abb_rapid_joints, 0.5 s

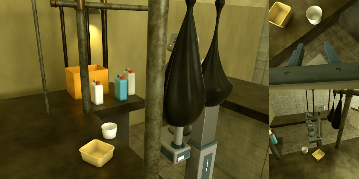R joints -97 -51 -6 137 -28 61 -138, 150 202 345, 31 56 -76, 84 -54 -6, 44. Torso joints 554. Camera -908 1021 791, 80 -51 -32, -54 -84 1
MoveAbsJ [-97.2,-51.2,-5.7,136.7,-27.5,60.9,-137.6], vmax, fine, tool0;
g_MoveTo 44.5;
Set_torso [553.5];

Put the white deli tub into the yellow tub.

MoveAbsJ [-89.3,-32.1,-7.8,142.5,-40.0,32.0,-125.8], vmax, fine, tool0;
